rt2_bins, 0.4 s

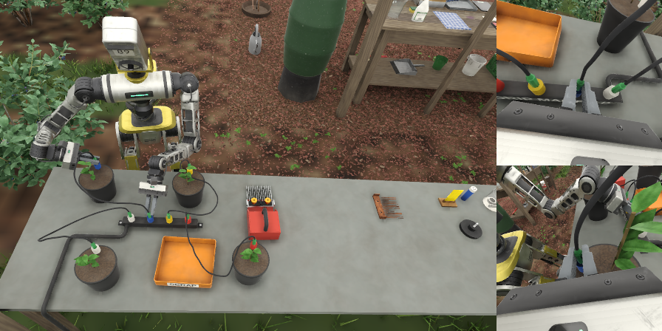R 318 -212 184, 5 91 -42, 100 -6 -1, 12. L 555 -14 85, 75 -28 -60, -35 -94 0, 12. Base. Camera 1342 114 1295, -61 22 -76, 24 97 9

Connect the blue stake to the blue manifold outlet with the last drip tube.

0 128 128 128 129 128 127 171 128 128 128 128 128 128 172 128 128 128
